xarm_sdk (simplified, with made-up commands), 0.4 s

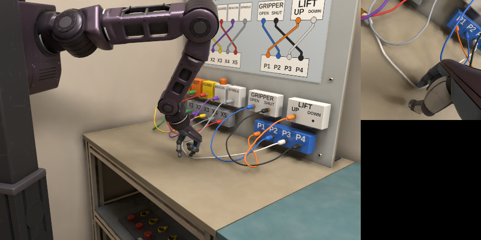R 277 -402 16, -2 18 -98, 62 -77 -15, 16, tips 12 19 104, 13 57 105, 5 37 62, -9 34 55, -18 33 49. Base. Camera -653 -627 408, 93 25 -28, 26 -97 1
arm.set_servo_cartesian([277.0, -402.3, 15.9, -171.1, -5.7, 38.2])
arm.set_gripper_position(165)
arm.move_thumb(12.1, 18.9, 104.0)
arm.move_index(13.4, 57.5, 104.6)
arm.move_middle(5.4, 36.7, 62.0)
arm.move_ring(-8.7, 33.8, 55.1)
arm.move_little(-18.3, 33.5, 49.5)
base.move(0.0, 0.0, 0.0)

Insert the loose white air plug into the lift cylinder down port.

arm.set_servo_cartesian([232.6, -421.7, 14.2, -170.5, -4.2, 36.8])
arm.set_gripper_position(182)
arm.move_thumb(11.9, 19.0, 104.1)
arm.move_index(12.4, 60.0, 105.7)
arm.move_middle(5.4, 36.2, 61.9)
arm.move_little(-17.7, 33.6, 48.9)
